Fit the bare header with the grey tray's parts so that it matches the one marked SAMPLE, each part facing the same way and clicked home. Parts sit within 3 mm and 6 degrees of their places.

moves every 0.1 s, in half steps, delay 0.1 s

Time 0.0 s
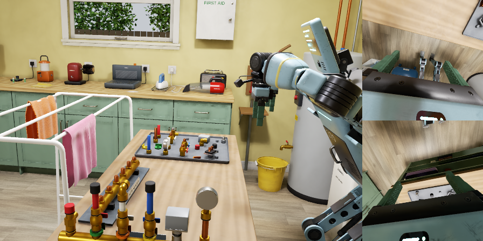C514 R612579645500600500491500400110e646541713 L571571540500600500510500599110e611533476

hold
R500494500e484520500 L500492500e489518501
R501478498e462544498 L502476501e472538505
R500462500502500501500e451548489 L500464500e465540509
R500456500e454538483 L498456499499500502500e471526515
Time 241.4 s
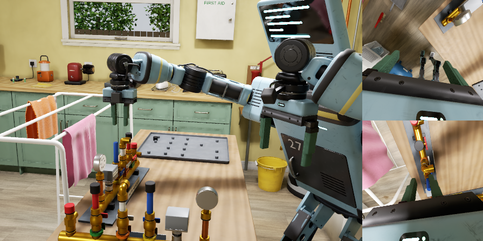C514 R446575528500600498599500483031e510536568 L556559418500600500451500587110e618538386

hold
hold
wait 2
R500498500500498500500
R500496500499496502500
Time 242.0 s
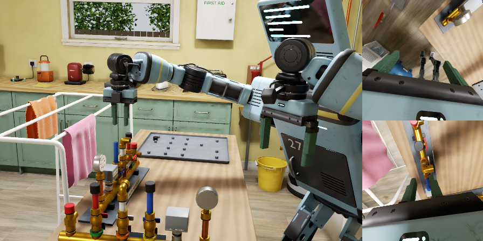C514 R446575529500600498599500484031e510536569 L556559417500600500451500587110e618538386

R499494502499496502500
R500492503497494500500
R500490503497492500500
R499488504496490502500
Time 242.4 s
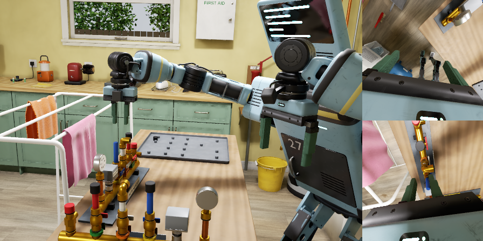C514 R446573529499600497599500488031e510535570 L556559417500600500451500587110e618538386

R500486506496490502500e505486512
R502486507496488502500e507482514
R500484506495486503500e505484515
R502484507495484503500e505486518
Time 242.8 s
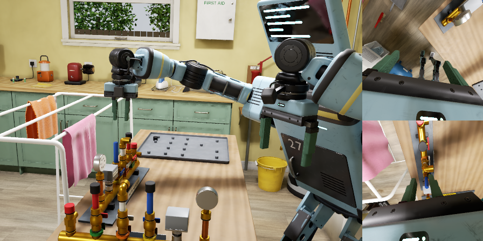C514 R446570530498600493600502498031e512532573 L556559417500600500451500587110e618538386

R502482507495482503500e507484517
R503482508493482502500e508484518
R505478510492480503500e509484524
R505480512492478503500e510484525
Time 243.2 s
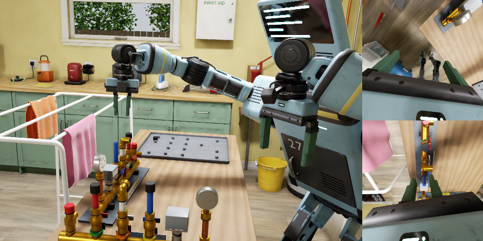C514 R447565532497599487599505512031e513528577 L556559417500600500451500587110e618538386

R505478512492478503500e511482523
R508476512490478505500e510482528
R508480512490476505500e513486530
R510480516488474505500e512482532
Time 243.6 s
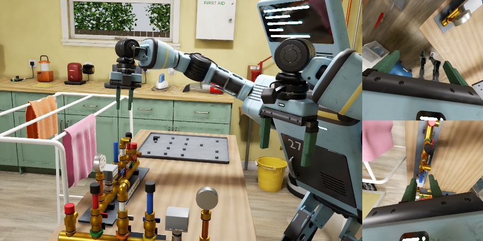C514 R448561535496598480595510529031e516525583 L556559417500600500451500587110e618538386

R510478516488474505500e516482533
R511480518486474507500e515484534
R512482516486474507500e519484536
R515482519483474507500e519486538
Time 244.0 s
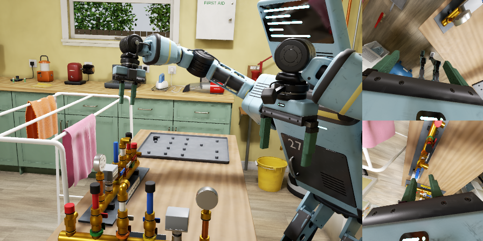C514 R451556539496595469587518546031e519521591 L556559417500600500451500587110e618538386

R515480519482472508500e521488540
R517482520481472510500e518490540
R518484519481472510500e524490540
R518486519478474510500e524492540
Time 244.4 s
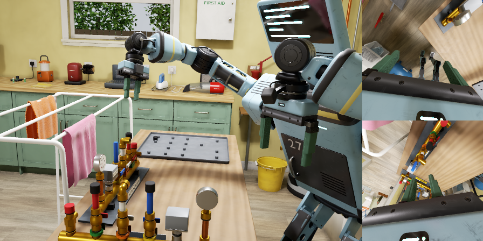C514 R455552543498589455573532560031e524518600 L556559418500600500451500587110e618538386

R518484519477474511500e522496541
R521486518475474513500e525498544
R521488518471474515500e527500545
R520488517470476516500e527506545
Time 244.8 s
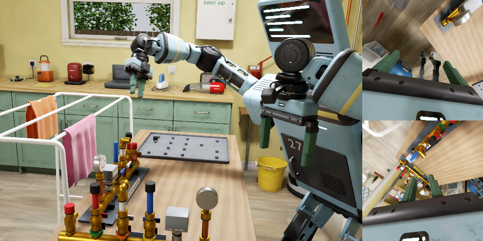C514 R459549547499578438556551565031e530518610 L556559417500600500451500587110e618538386

R520488517469478518500e527510545
R521490516467480519500e528510544
R519490514466482521500e528514544
R518490513465484522500e527518542
